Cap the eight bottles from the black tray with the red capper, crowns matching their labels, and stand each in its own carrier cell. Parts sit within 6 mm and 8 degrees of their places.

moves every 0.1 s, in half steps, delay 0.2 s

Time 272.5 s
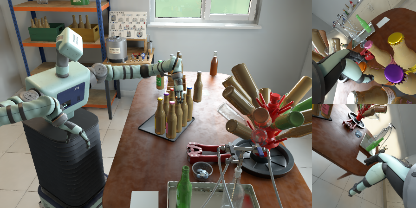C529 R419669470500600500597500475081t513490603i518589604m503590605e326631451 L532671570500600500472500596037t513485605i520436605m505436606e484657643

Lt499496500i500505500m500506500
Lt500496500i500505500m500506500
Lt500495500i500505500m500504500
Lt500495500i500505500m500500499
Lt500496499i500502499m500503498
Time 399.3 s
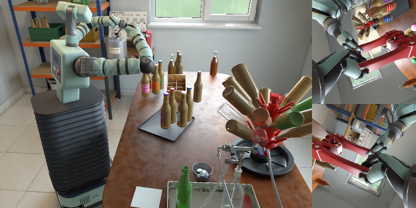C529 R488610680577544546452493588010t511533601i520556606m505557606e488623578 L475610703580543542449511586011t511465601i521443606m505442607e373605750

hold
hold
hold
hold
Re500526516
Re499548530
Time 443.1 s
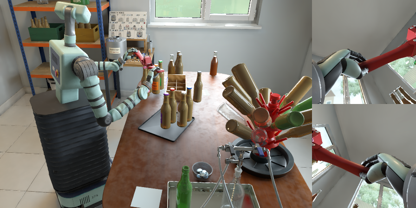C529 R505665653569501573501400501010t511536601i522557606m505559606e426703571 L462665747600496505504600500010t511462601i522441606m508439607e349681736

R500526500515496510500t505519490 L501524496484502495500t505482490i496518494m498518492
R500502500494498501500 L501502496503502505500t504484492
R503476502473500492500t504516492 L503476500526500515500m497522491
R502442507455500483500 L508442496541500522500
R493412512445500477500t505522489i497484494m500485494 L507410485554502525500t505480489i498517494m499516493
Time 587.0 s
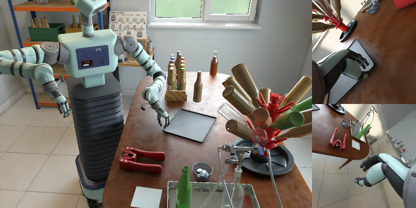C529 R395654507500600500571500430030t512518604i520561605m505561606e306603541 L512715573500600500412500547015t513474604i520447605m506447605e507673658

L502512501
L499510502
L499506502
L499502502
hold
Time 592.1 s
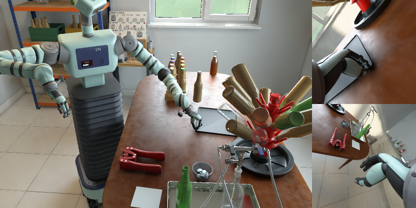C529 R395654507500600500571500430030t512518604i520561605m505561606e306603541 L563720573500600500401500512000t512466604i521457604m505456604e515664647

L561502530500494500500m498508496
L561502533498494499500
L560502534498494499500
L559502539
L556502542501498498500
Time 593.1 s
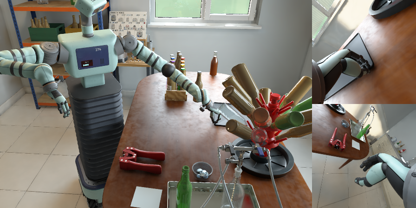C529 R395654507500600500571500430030t512518604i520561605m505561606e306603541 L594720590500600500400500503000t512466604i521457604m507455604e522656645

L543502552500506500500i495512494m498510495
L537502550500506500500m499512494
L531502548501506498500
L525502540500506500500
L515502530500504500500i494513493m497510495
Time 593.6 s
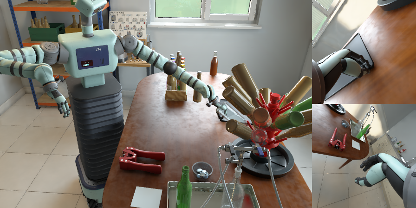C529 R395654508500600500571500430030t512518604i520561605m505561606e306603541 L605720602500600500400500507000t513466604i522458604m507455604e524652645

L508502519
L504502511
Lt506471484i498511495m500514493
hold
hold
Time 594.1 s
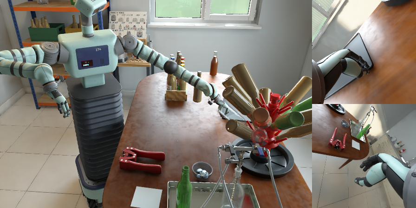C529 R395654507500600500571500430030t512518604i520561605m505561606e306603541 L609720607500600500400500509000t511466604i518457604m503455604e525650644

L498502503i497512494m499512493
L498502506500498500500
L499502512500494500500
L499502517500488500500
L498500522500486500500m500514492
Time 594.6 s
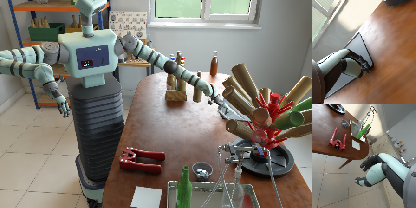C529 R395654507500600500571500430030t512518604i520561605m505561606e306603541 L609720608500600500400500508000t512466604i520457604m504455604e525650645

L499502524500486500500
L498502522500488500500
L498502519500488500500
L499502514
hold
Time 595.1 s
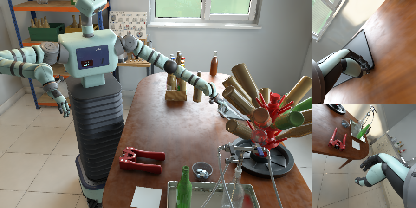C529 R395654508500600500571500430030t512518604i520561605m505561606e306603541 L609720613501600500400501497000t511466604i520458604m505454604e525651648

L498502503499498502500
hold
hold
Rt500495500i500505500m500505500 L498500503t504484494i498505498m499508497
Rt500489500i500511500m500511500 Lt501500500i500500501m500501500
Rt500486500i499514500m500514499 L498496503t500501500i500499500m500499500
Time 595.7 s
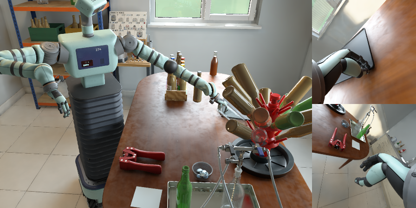C529 R395654508500600500571500430030t512518604i520561605m505561606e306603541 L609720614500600499400500494000t511466604i520458604m505454604e525651648

L498490503t500501500i500499500m500498500
Ri500505500m500505500 L499478502t500501500i500497500m500498500
L497462500500500500500t500498499i500500499m500501499
L494446495t500505500i501494500m500495500
L491432483t501503500i500496500m500498500
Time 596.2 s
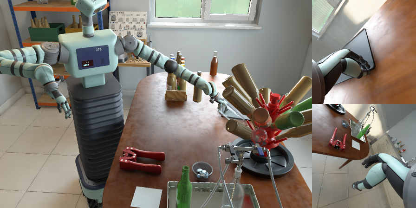C529 R396654508500600500571500430059t512504605i520575605m505575605e306603541 L609718614500600499400500494002t511469604i520456605m505451605e525651650

L487420472t501509500i500490501m500492500
L483412461t501503500i500495501m500497500
L477408459t501507501i500491501m500493501
L468410462t501503500i500496500m500497500
L458412469t501508500i500492500m500492500
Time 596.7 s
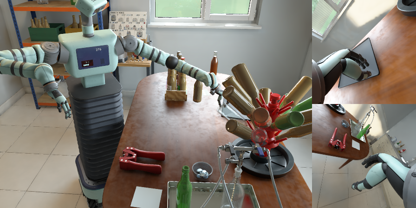C529 R395654508500600500571500430060t512503604i520576605m505576606e306603541 L607699608500600499400500494016t512474604i520448605m505445605e528646656

L446414475t500502500i500499500m500498500e508476519
L435418482t500506500i500494500m500494500
L427422489t500503500i500498500m500498500
L426426490t500508500i500492500m500493500
L426428490t500503500i500498500m500498500
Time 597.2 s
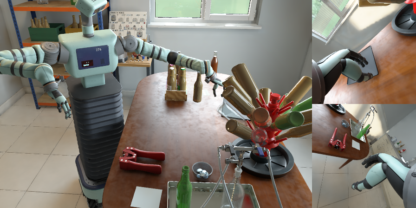C529 R395654508500600500571500430060t512503604i520576605m505576606e306603541 L594676599501600499400501494029t512481605i520441605m505439605e530640662

L428430491t500507500i500494500m500494500
L435436492t500502500i500498500m500498500
L451452494t500507500i500493500m500493500
L467468497t500508500i500491500m500492500
L483484499m500494500
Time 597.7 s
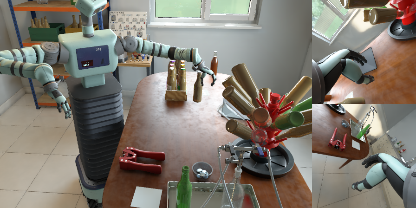C529 R395654508500600500571500430060t512503604i520576605m505576606e306603541 L575657597501600499400501494044t512489605i520433605m505432605e531633666

hold
hold
hold
hold
hold
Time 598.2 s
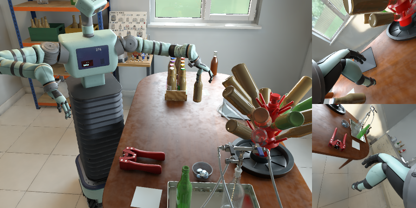C529 R395654508500600500571500430060t512503604i520576605m505576606e306603541 L571654596500600499400500494059t512496605i520424605m505425605e532630666

L496496502
hold
L496496502
hold
hold
hold
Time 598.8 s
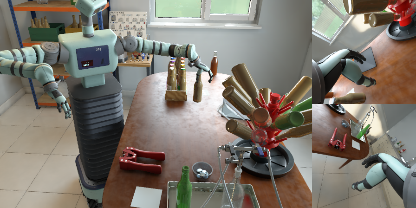C529 R395654508500600500571500430060t512503604i520576605m505576606e306603541 L570653596500600499400500494059t512496605i520424605m505425605e532630666

hold
hold
hold
hold
hold
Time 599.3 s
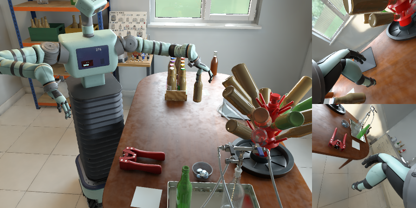C529 R395654508500600500571500430060t512503604i520576605m505576606e306603541 L570653596500600499400500494059t512496605i520424605m505425605e532630666

done
